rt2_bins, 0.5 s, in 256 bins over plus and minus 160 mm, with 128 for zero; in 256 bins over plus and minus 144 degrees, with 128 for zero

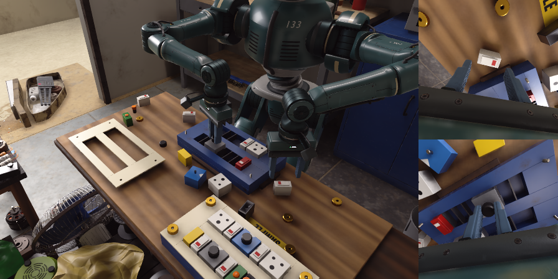R 436 -9 90, 1 1 -100, -44 -90 -1, 21. L 452 227 84, 0 0 -100, 59 -81 0, 59. Base. Camera 1070 424 672, -64 -46 -61, -58 81 0

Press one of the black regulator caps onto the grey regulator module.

0 128 128 122 128 128 128 255 128 128 128 128 128 128 119 128 128 128
